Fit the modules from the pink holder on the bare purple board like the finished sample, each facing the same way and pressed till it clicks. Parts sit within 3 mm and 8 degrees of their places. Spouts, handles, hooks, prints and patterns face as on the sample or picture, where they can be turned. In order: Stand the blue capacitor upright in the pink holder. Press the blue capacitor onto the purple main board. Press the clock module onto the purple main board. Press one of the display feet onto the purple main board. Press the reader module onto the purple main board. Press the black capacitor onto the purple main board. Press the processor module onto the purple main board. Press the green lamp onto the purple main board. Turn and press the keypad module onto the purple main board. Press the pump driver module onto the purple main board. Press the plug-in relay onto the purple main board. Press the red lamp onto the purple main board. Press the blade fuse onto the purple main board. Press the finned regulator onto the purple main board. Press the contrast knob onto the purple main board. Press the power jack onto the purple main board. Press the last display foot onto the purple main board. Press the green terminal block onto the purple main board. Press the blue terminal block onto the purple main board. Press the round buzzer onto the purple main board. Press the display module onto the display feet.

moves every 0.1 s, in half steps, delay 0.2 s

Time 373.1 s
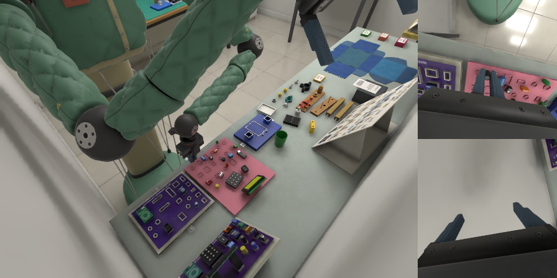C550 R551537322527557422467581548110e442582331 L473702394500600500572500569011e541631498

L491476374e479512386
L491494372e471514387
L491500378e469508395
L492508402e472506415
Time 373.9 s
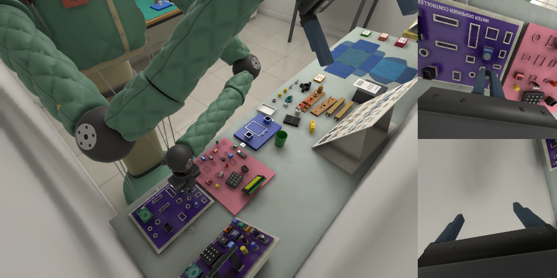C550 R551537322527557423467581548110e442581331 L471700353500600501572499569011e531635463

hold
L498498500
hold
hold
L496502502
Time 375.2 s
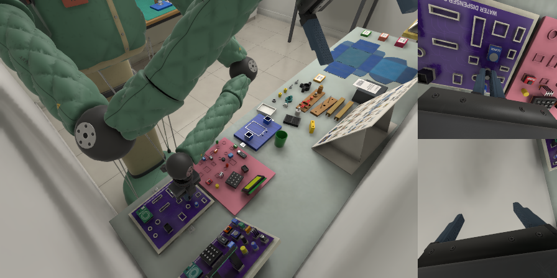C550 R551537322527557422467581548110e442581331 L470706352500600499572500569011e529636463

L498524506
L498516504
L498506504
L498500502
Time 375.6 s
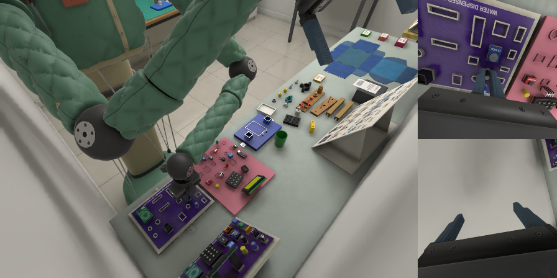C550 R551537322527557423467581548110e442582331 L470706352500600499572500569011e529636462

L498496502e504494492
hold
L498494502500500500500
hold
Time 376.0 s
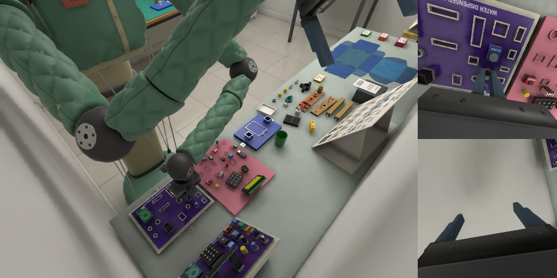C550 R551537322527557423467581548110e442581331 L470706352500600500572500569011e530636462

hold
L498496502500500500510
L498498502
hold
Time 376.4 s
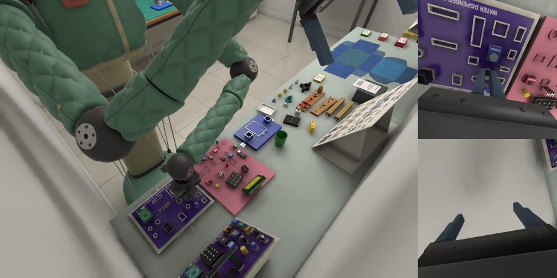C550 R551537322527557423467581548110e442581331 L470706352500600500572500569015e530636463

hold
hold
hold
hold
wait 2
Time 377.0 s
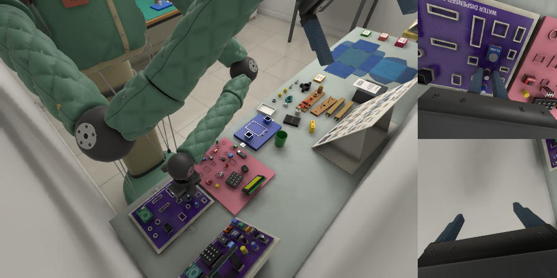C550 R551537322527557423467581548110e442581331 L470706352500600500572500569021e530636463

hold
L498478502
L502460506
L527448525
L553448551
L580464576e562460574
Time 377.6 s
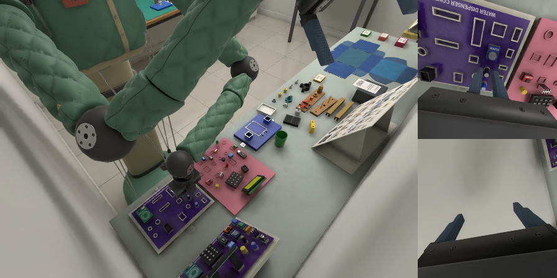C550 R551537322527557423467581548110e442581331 L471701353500600500572500569021e533634465

L594482592502500500509
L605494599
L602498597
L604498597e549444607
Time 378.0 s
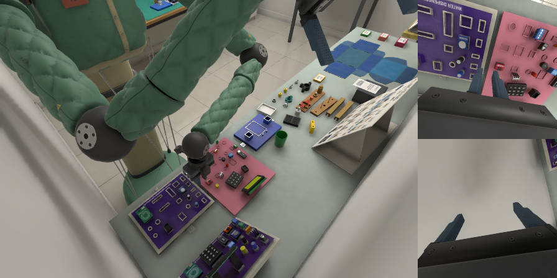C550 R552537322527557423467581548110e442581331 L489694369500600500572500569021e545626485

L602498595e547438603
L600500594e538438599
L590504588e528444589
L574512570e518458568
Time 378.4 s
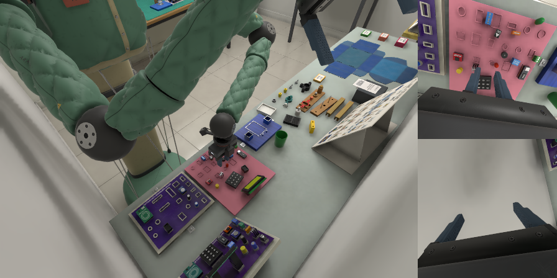C550 R551537322527557423467581548110e442582330 L511695390500600500572500569030e555613509

L557524555e509474546
L531532531e500492520
L512530514
L500518502
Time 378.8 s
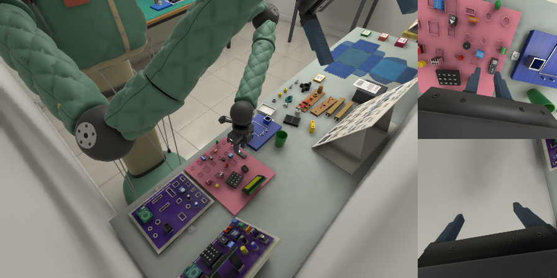C550 R551537322527557422467581548110e442582330 L526699404500600500572500569030e557606520

hold
hold
L498496502
hold
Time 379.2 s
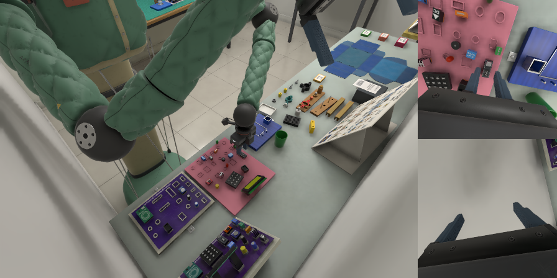C550 R551537322527557423467581548110e442582330 L527702404500600500572500569030e557607520

hold
hold
L496496498
hold
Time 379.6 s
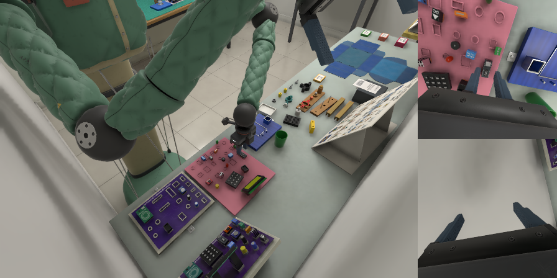C550 R551537322527557423467581548110e442582330 L527702405500600500572500569030e557607520

hold
hold
L498506502
L498514500
L498522500
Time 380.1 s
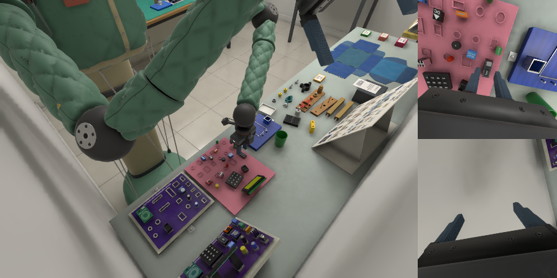C550 R551537322527557423467581548110e442582330 L527702404500600500572500569030e557607520

L498524500
L498518500
L496510500
L496504500
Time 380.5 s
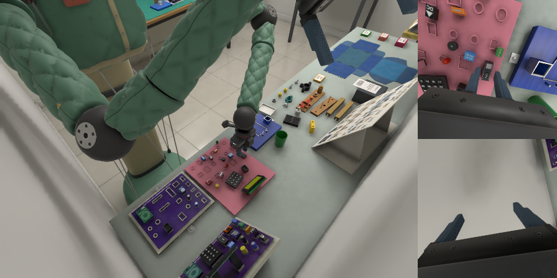C550 R551537322527557423467581548110e442582330 L527708404500600501572500569030e555609519

hold
hold
L496496500498500498470
hold
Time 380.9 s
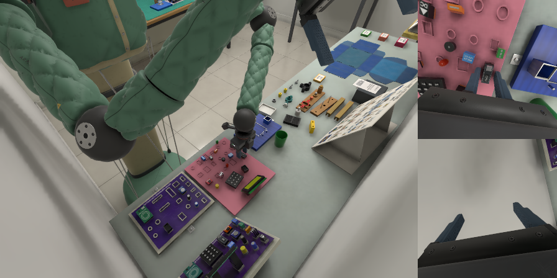C550 R551537322527557423467581548110e442582330 L527709404500600500572500569030e555610519

L498496502500500500500
hold
hold
hold
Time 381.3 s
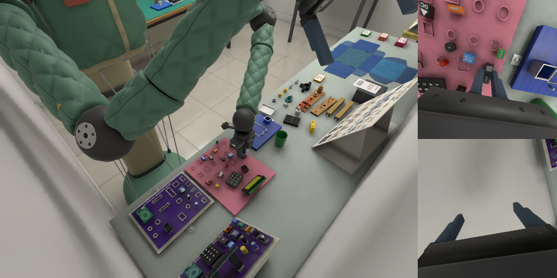C550 R551537322527557423467581548110e442582330 L527709405500600500572500569017e555610520

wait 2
L496480498
L490462496
L468446483
L439444468
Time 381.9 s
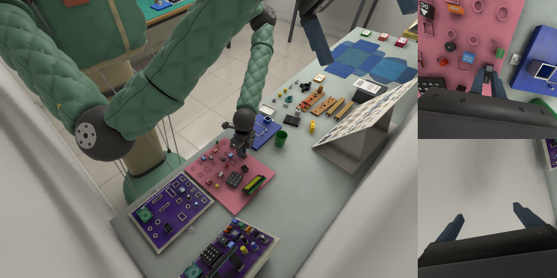C550 R551537322527557423467581548110e442582330 L527706404500600500572500569017e556609520

L411458448e490532436
L390478437e480550416
L382492429e468560407
L380496431e458562405
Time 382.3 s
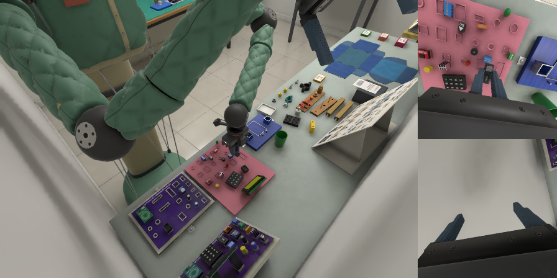C550 R551537322527557422467581548110e442582330 L513697396500600500572500569017e554615509

L380496431e454560403
L380498431e450558401
L378498429e443554397
L378498431e437550398
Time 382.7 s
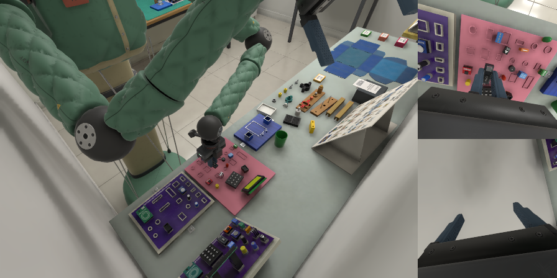C550 R551537322527557423467581548110e442582331 L489697381500600500572500569017e544628490

L386498433e436544404
L394502439e438536412
L413508450
L431516462
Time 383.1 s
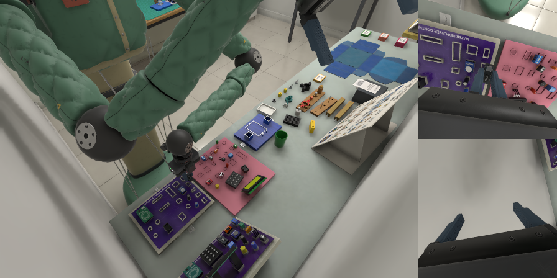C550 R551537322527557423467581548110e442581331 L464697367500600500572500569017e531637470

L455520477
L478522489
L492514496
hold
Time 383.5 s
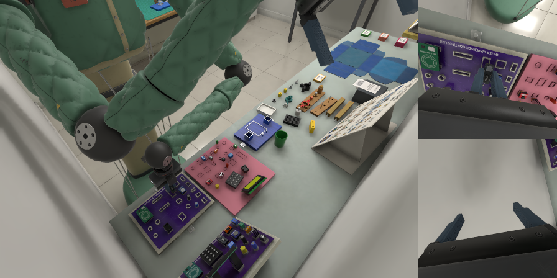C550 R551537322527557423467581548110e443581331 L452701360500600500572500569017e523641463

L496498500
hold
hold
hold
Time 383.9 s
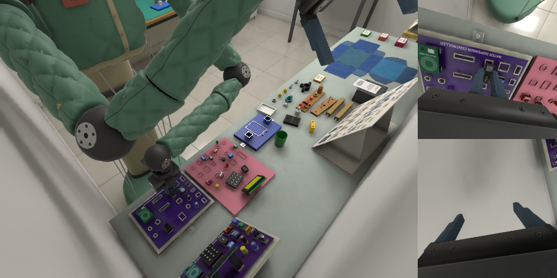C550 R551537322527557423467581548110e442581331 L452702359500600500572500569017e523642463

L498502502
L498506504
L496510502
L496512500
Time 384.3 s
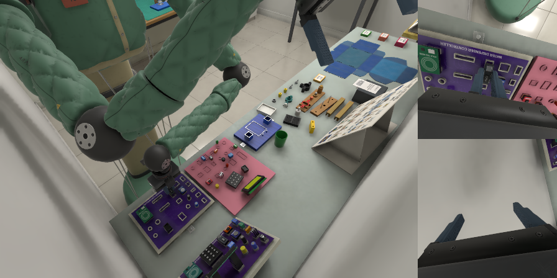C550 R551537322527557423467581548110e442581331 L451703359500600500572500569017e522642463

L496518502
L498522502
L498530504
L498536504e498502498
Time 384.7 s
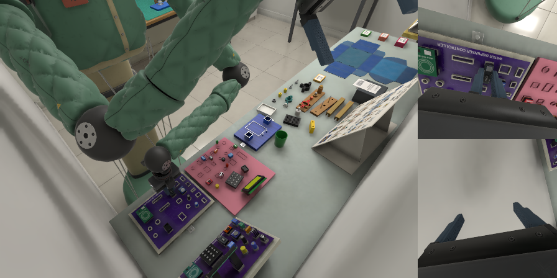C550 R551537322527557422467581548110e442581331 L451705359500600500572500569017e522642463

Le498502498
L500528504
L498518504
L498506502
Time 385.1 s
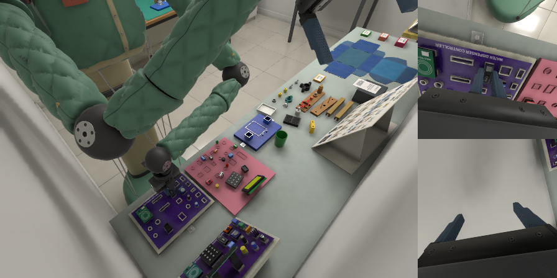C550 R551537323527557422467581548110e442582331 L451706360500600499572500569017e522642463

L498500502
L498494500
hold
hold
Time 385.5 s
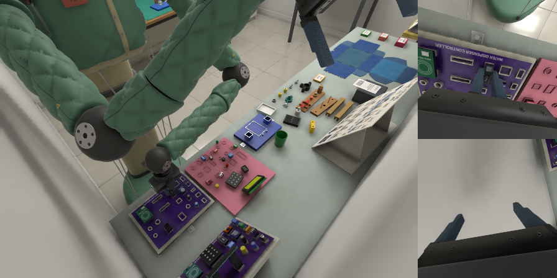C550 R551538322527557423467581548110e442582331 L451706360500600500572500569017e522642463

hold
hold
L498496500500500500510
L498498500500500500509
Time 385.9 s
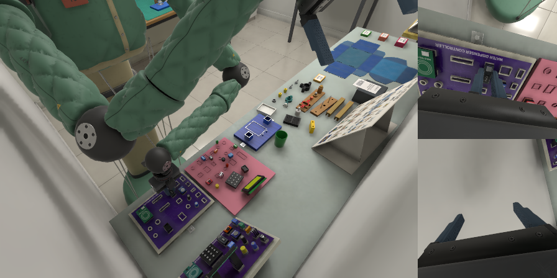C550 R551537322527557423467581548110e442581331 L451706360500600500572500569017e522642463

hold
hold
hold
hold
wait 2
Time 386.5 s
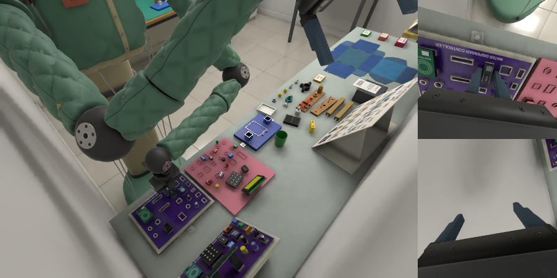C550 R551537322527557423467581548110e442581331 L451706359500600500572500569026e522642463

L500480504
L504464512
L525462537e535482527
L548470569502500498497e553474559
L572482596e564468592
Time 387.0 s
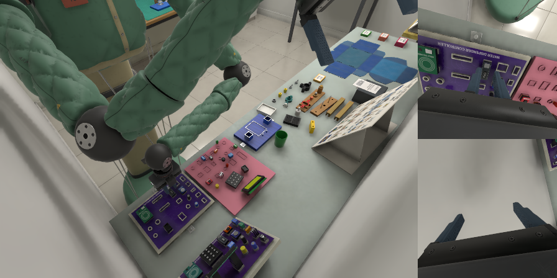C550 R551537322527557423467581548110e442581331 L454701363500600500572501569026e525641466

L581492608500500500500e565462610
L583498614e563456618
L581498610e559450615
L583498614e555440619
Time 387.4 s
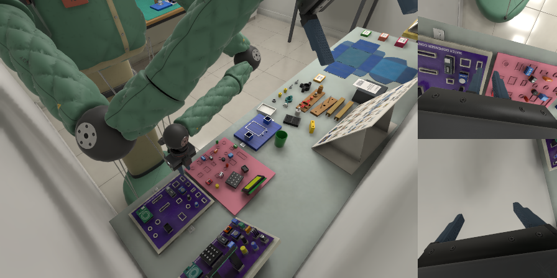C550 R552537323527557422467581548110e442581331 L470699384500600499572501569023e539633489

L583498610e551434617
L579498604e543430609
L575500602e537430601
L562502586e526438583
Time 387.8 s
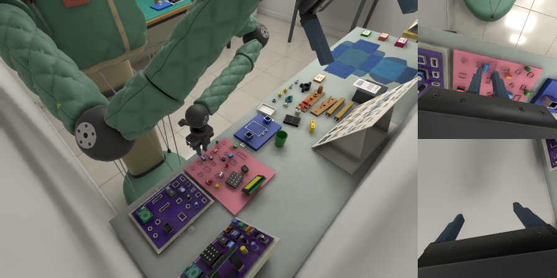C550 R551537322527557423467581548110e442582330 L488699407500600499572500569023e549620514

L550508569e520450564
L531514545
L517516526
hold
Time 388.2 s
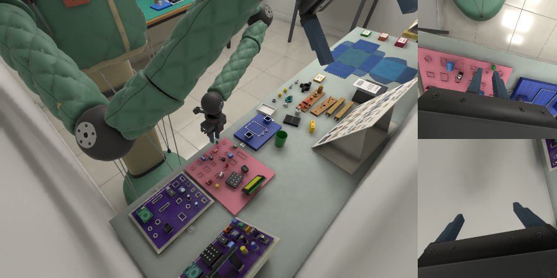C550 R551537322527557422467581548110e442582330 L499701422500600499572500569023e553609529

L498502502
L496498500
hold
L498498502
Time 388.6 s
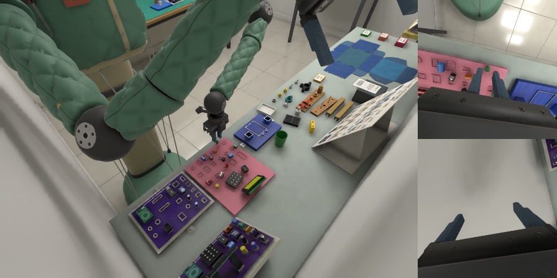C550 R551537322527557423467581548110e442582330 L500702423500600500572500569023e553608530

L498506500
L496516500
L496522500
L498524500
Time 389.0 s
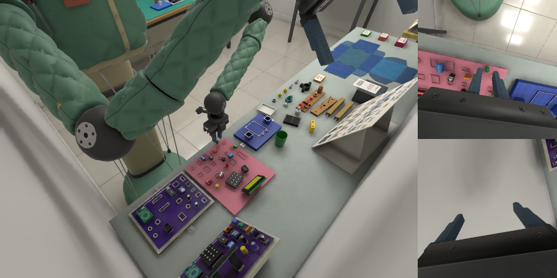C550 R551537322527557423467581548110e442582330 L500704423500600500572500569023e553609530

L498518500
L498510500
L498504500
hold
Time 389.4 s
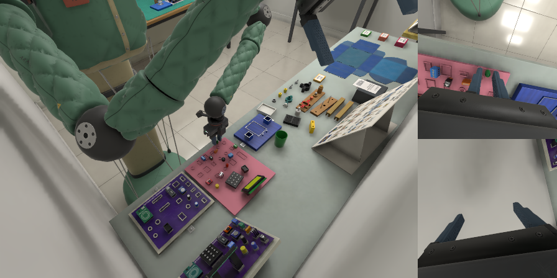C550 R551537322527557423467581548110e442582330 L500708423500600500572500569023e551611530

hold
L498496500500500500477
hold
hold
L498498502
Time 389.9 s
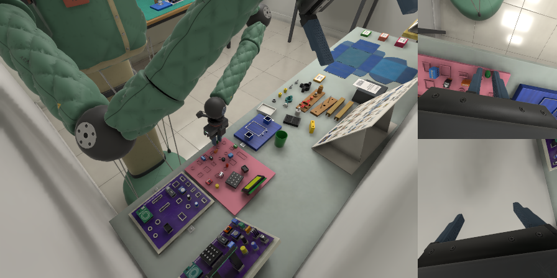C550 R551537322527557423467581548110e442582330 L500709423500600500572500569017e551611530

hold
hold
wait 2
L496480498
L494460492
